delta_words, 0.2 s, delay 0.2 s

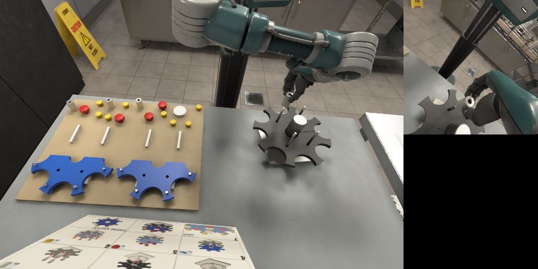R 286 412 456, 0 100 0, -2 0 100, 15, tips 16 31 124, 23 62 125, 6 60 125, -10 43 56, -22 42 51. Base. Camera 611, 3 81 59, 100 -4 0

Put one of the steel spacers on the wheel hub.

R right 1 down 6 away 1 tipaway 1 close 15t501519494i498489496m500491496r500499500l501500500 B500500500
